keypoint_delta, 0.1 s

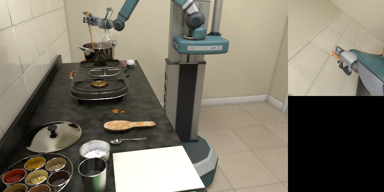R -390 145 1457, -85 -14 -50, -51 10 85, 0, tips 57 99 78, 23 47 56, 5 45 53. Base. Camera 1343, 0 41 91, 100 0 0

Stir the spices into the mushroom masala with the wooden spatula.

R491500453511500484508500483t499500500i500502499m500503499 B500500500
